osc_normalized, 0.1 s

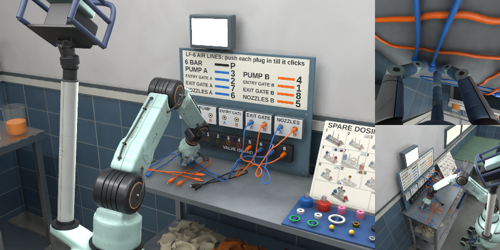R 552 326 877, 16 51 -85, -93 37 5, 16, tips 0 -32 147, 6 3 146, -8 4 147. Base. Camera -728 -995 1677, 67 67 -32, 70 -71 -3

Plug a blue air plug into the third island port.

[0.001, -0.002, -0.017, 0.000, 0.000, 0.000, 0.79, 0.000, 0.000, 0.000, 0.000, 0.000, 0.000, 0.000, 0.000, 0.000, 0.000, 0.000, 0.000]
